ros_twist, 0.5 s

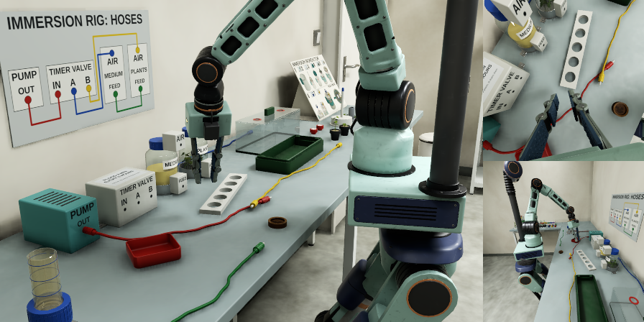R 437 31 120, 15 -29 -94, -90 -44 -1, 26. Base. Camera 111 1126 495, 20 -94 -29, -98 -21 -1

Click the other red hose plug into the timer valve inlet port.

twist: {linear: {x: -0.125, y: -0.192, z: -0.039}, angular: {x: 0.12, y: 0.03, z: -0.68}}
gripper: {position: 0.026}
cmd_vel: {linear: {x: 0.000, y: 0.000}, angular: {z: 0.000}}
